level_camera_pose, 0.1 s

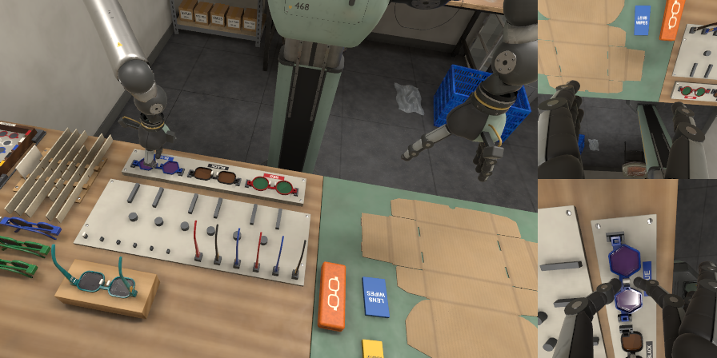R -279 774 658, -14 99 3, 17 -1 99, 17, tips 0 -18 144, 23 97 134, 0 17 147, -23 94 137. L 399 488 448, 0 100 0, -99 0 16, 126, tips 0 76 145, 23 -74 147, 0 -74 147, -23 -74 147. Base. Camera 815, 6 79 61, 100 -8 0
R430694415486599503517499599017t500500500i500500500m500500500r500500500 L600622362500600500401500516126t500500500i500500500m500500500r500500500 B500500500

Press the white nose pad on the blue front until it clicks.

R430692415491600502517499599017i500505496r500506495
